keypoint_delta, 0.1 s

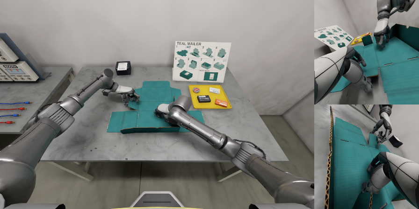R 30 667 453, 1 100 0, -78 1 63, 24, tips 15 21 120, 18 74 120, 7 47 78, -11 44 70. L -165 636 560, 25 95 -20, -95 19 -27, 22, tips 16 -26 122, 17 -80 124, 6 -47 80, -11 -43 72. Base. Head 0 49. Camera 670, 0 76 66, 100 0 0

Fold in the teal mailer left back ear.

R502517499502500497496500503t500501503i499506503m500500500r500500500 L500484499514500504521491506t500504500i500499500m500500500r500500499 B500500500 E500500
